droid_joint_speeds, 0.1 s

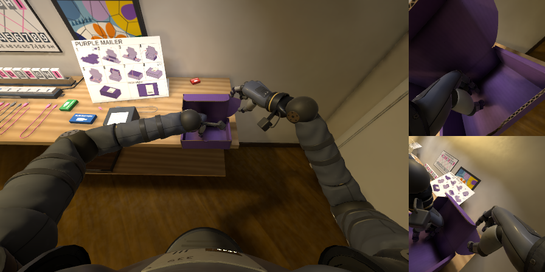R joints 26 32 -19 120 46 -54 0, 569 -117 997, 49 34 -80, 63 50 59, 28, tips 15 16 124, 15 75 125, 7 44 74, -10 40 66, -21 39 60. L joints 64 23 -83 96 29 -71 69, 571 12 819, 5 -2 -100, -98 17 -5, 9, tips 15 -30 124, 15 -64 125, 6 -44 74, -10 -40 66, -21 -39 60. Torso joints 657. Base. Head 0 52. Camera 122 1 1362, 62 0 -79, 0 -100 0

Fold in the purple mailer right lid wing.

[-0.28, 0.18, 0.42, -0.02, 0.01, 0.07, 0.30, 0.70, 0.000, 0.000, 0.000, 0.000, 0.000, 0.000, 0.000, 0.000, 0.000, 0.000, 0.000, 0.000, 0.000, 0.000, 0.000, 0.00, 0.00, 0.00, 0.00, 0.00, 0.00, 0.00, 0.79, 0.000, 0.000, 0.000, 0.000, 0.000, 0.000, 0.000, 0.000, 0.000, 0.000, 0.000, 0.000, 0.000, 0.000, 0.000, 0.000, 0.000, 0.000, 0.00, 0.00, 0.00]
